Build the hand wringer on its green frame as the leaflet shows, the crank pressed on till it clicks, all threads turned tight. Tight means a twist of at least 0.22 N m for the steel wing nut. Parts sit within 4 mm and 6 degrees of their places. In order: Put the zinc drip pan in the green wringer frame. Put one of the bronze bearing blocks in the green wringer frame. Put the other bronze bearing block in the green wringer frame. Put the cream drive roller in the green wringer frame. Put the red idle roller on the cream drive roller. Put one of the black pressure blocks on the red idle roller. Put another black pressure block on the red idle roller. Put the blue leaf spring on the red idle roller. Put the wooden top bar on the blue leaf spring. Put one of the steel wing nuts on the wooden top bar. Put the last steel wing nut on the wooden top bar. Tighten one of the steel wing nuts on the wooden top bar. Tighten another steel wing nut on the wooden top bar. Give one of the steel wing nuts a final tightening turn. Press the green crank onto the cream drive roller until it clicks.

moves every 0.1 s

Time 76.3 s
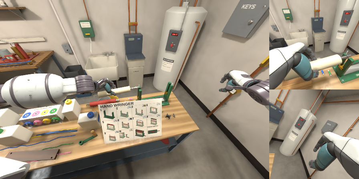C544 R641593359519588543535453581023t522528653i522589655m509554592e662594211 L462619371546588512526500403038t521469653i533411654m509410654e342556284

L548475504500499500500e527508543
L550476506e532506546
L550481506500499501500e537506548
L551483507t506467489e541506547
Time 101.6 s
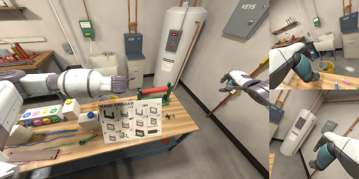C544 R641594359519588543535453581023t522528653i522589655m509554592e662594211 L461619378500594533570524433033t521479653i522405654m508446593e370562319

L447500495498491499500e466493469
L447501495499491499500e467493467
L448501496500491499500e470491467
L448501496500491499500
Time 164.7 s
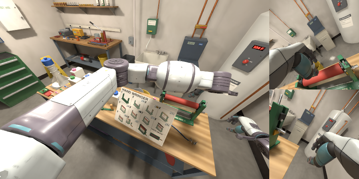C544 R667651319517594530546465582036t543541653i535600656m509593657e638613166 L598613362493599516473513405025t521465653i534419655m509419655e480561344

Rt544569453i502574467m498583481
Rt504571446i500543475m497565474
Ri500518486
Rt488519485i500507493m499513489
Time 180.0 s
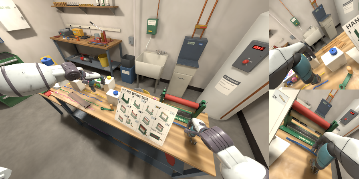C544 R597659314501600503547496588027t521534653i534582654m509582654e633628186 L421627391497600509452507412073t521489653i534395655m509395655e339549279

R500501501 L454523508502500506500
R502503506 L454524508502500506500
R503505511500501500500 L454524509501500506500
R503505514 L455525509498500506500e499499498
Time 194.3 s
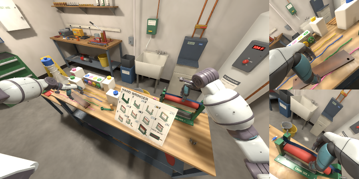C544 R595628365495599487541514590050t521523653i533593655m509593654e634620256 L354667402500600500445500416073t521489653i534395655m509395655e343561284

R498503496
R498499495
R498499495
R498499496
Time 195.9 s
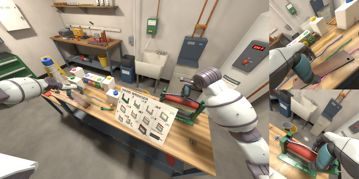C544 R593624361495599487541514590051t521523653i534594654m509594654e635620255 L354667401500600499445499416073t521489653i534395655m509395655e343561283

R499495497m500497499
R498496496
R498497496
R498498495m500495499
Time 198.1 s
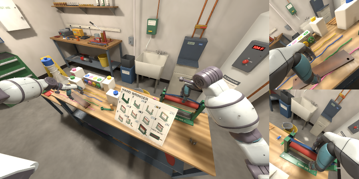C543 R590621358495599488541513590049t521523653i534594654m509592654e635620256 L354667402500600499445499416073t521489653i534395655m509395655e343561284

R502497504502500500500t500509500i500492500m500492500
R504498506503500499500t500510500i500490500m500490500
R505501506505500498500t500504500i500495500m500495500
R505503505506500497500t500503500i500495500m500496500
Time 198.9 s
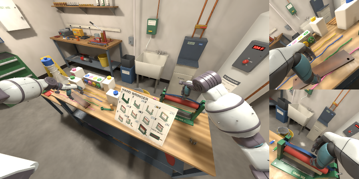C544 R594623363501600501541498591024t522537652i533581654m509581654e637621251 L354667402500600499445500416073t521489653i534395655m509395655e343561284

R501511501502500500500t500503500i500499500m500499500
R500509500t500500501i500499500m500499500
Rt500502500m500499500
Rt500498500
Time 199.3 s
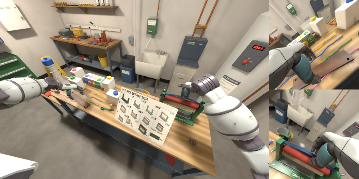C543 R594626364501600503541497591022t522537653i534580654m509580654e636622249 L354666402500600500445500416073t521489653i534395655m509395655e343561284

Rt500502500
Rt500504500i500496500m500496500
hold
Rt500504500i500496500m500496500
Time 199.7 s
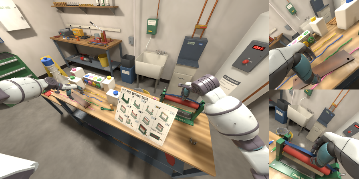C544 R594626364501600503541497591015t522541653i534577654m509576654e636622249 L354667402500600499445499416073t521489653i534395655m509395655e343561284

Rt500503500i500496500m500496500
Rt500501500i500499500m500499500
Rt500506498i500498499m500498499
Rt500510497i499496499m500496498
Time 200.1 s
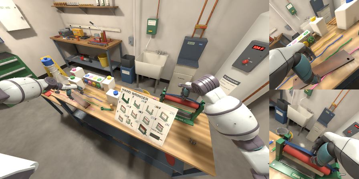C544 R594626364501600503541497591010t522544653i534574654m509574654e636622249 L354667402500600499445499416073t521489653i534395655m509395655e343561284

Rt501511497m500495498
R499500501i499495499
R498499501
R497499501m499495498
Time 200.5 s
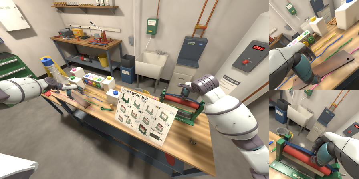C544 R593626364501600503541497591008t522545653i533574654m509574654e636622249 L354667402500600499445499416073t521489653i534395655m509395655e343561284

R497500501
hold
hold
R500499500
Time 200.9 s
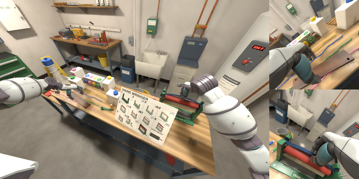C544 R593626364501600503541497591008t522545653i533574654m509574654e636622250 L354667402500600499445499416073t521489653i534395655m509395655e343561284

hold
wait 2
Rt500507498i500496499m500496499
Rt500502500i500499500m500499500
Rt500499500i500501500m500501500
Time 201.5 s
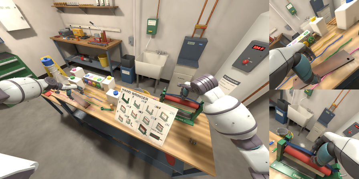C544 R593626364501600503541497591009t522544653i534574655m509574654e636622250 L354667402500600499445499416073t521489653i534395655m509395655e343561284

hold
Ri500501500m500501500
Rt500499500i500501500m500501500
Rt500497500i500503500m500503500
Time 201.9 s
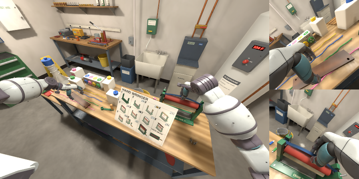C544 R593626364501600503541497591012t522543653i533575655m509575654e636622250 L354667402500600499445499416073t521489653i534395655m509395655e343561284

Rt500492500i500506500m500506500
hold
hold
hold
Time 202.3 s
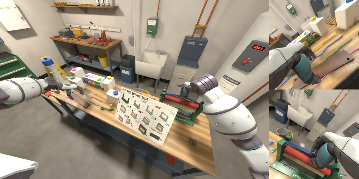C544 R593626364501600503541497591025t521535653i533581655m509581654e636622250 L354667402500600499445499416073t521489653i534395655m509395655e343561284

hold
R500499500
R500491500e503495504
R500482500e504492509
R500475499
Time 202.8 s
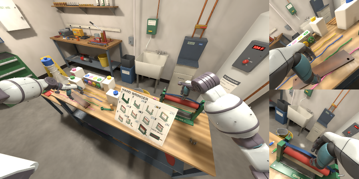C544 R593622364501600503541497591026t521535653i533581655m509581654e637620252 L354666402500600500445500416073t521489653i534395655m509395655e343561283

R500473499
R499475500
R499481500
R500490500
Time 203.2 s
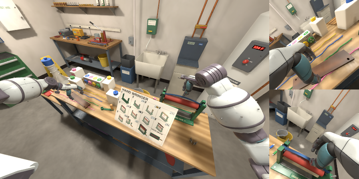C544 R592612364501600503541497591026t521535653i533581655m509581654e637617257 L354667401500600499445499416073t521489653i534395655m509395655e343561283

hold
hold
hold
L498511496501500499500
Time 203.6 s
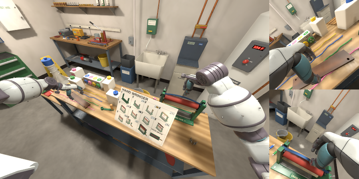C544 R593611364501600503541497591026t521535653i533581655m509581654e637617257 L354667401500600500445500416073t521489653i534395655m509395655e343561283

L496522493
L496524494
L498517499501499500500
L500512500
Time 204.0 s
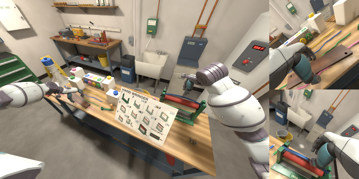C544 R593611364501600503541497591026t521535653i533581655m509581654e637617257 L353676399501600501446501416074t521489653i534395655m509395655e344565283

L501508500
L500504500
hold
hold
hold
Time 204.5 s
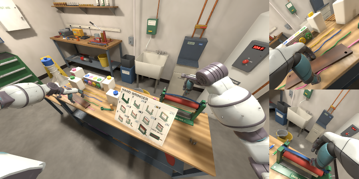C543 R593611364501600503541497591026t521535653i533581655m509581654e637617257 L353677400500600501446501416074t521489653i534395655m509395655e344566284

L500501500
L500500500t501501500
L499499500
Lt500495500i500503500m500504500
Li500505500m500505500
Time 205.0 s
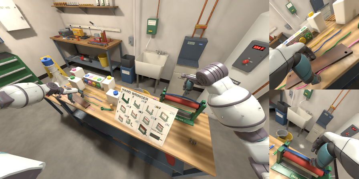C544 R593611364501600503541497591026t521535653i533581655m509581654e637617257 L353677399500600501446501416070t522487653i534396655m509397655e344566284

Lm500505500
Lt500496500i500505500m500505500
Lt500496500i500505500m500505500
Lt500496500i500505500m500505500
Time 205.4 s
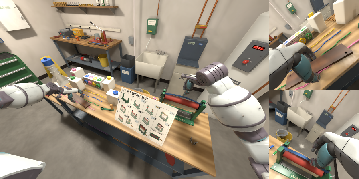C544 R593611364501600503541497591026t521535653i533581655m509581654e637617257 L353677400501600501446501416059t521482653i534402655m509403655e344566284

Lt500496500i500505500m500505500
Lt500496500i500505500m500500499
Lt500496500i500505500m500499500
Li499502500m500503500
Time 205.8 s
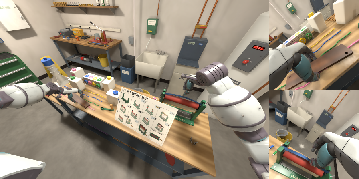C544 R593611364501600503541497591026t521535653i533581655m509581654e637617257 L353677400501600501446501416054t521480653i534406655m509404654e344566284

Lt501486498i499507499m499509499
Lt502475495i499512498m499513497
L500497500t502472494i499514497m499513496
L500491500t502471494i499516497m500515496
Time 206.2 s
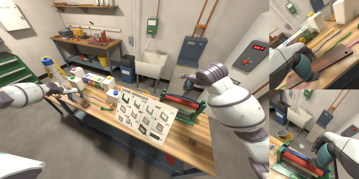C544 R593611364501600503541497591026t521535653i533581655m509581654e637617257 L353676399501600501446501416050t521478653i534407655m509407654e344566284

L500486500
L500484499
L501488499
hold
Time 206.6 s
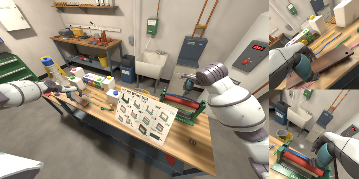C543 R593611364501600503541497591026t521535653i533581655m509581654e637617257 L353670399500600501446501416050t521478653i534408655m509408654e342563282

hold
hold
L500499500
R502503492500498499500t500497500i500502500m500502500 L506493499
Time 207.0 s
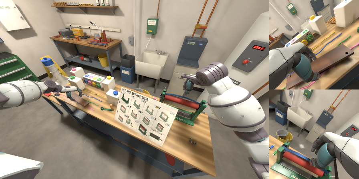C544 R593611363501600503541497591026t521535653i534581655m509581654e637617257 L353670399501600501446501416050t521478653i534408655m509408654e342563282

R506510479501494499500 L517484497
R509516468503490499500i500502500m500502500 L526476494e493483491
R512520462504489499500 L531471493e493482491
R512521461505488498500 L533470493500499500500
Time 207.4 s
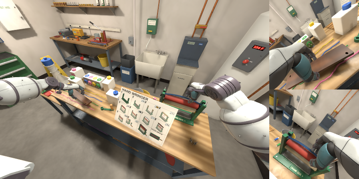C543 R597618350503600508527492596031t521532653i534584655m509584654e645616238 L364660397500600501446501416050t521478653i534408655m509408654e340557278

R511523465505488497500 L532474494t503470493
R510524469504489496500e521478437 L529475495
R510524471504490496500e524465443 L528476495499500499500
R510525472502490496500e523461449 L529476495
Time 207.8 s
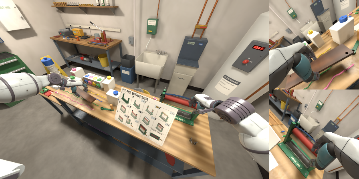C544 R601628337508599515510484598031t521532653i534584655m509584654e655606211 L378650395501600501447501415050t521478653i534408655m510407654e338552274

R511528472500490496500 L530477493
R512526474500490497500 L531474494500499500500
R512528474498489499500 L531476494
R512529474496489500500 L531476494
